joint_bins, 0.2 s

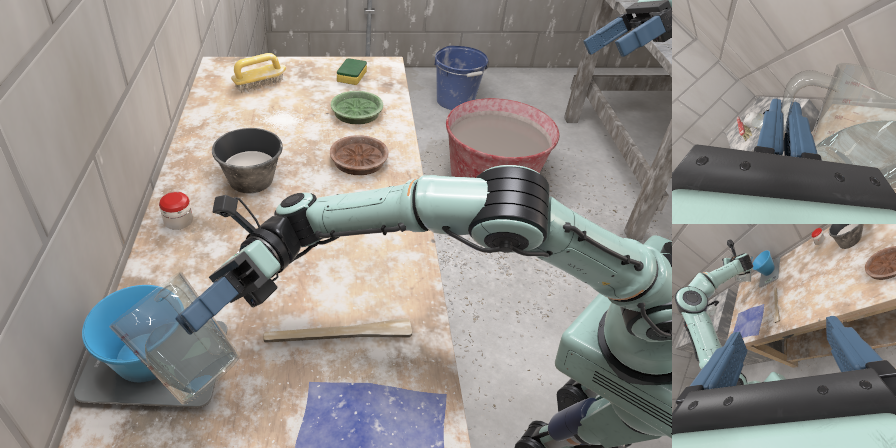R joints -1 -30 4 118 42 64 129, 252 -88 392, 38 81 -45, 72 -56 -41, 94. L joints 41 31 14 74 61 -78 67, 362 715 256, -16 99 -3, 65 8 -76, 9. Torso joints 334. Camera -110 928 847, 53 -53 -66, -70 -71 0

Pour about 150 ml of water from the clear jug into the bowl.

128 128 128 128 128 128 128 255 125 131 128 119 130 130 111 0 128
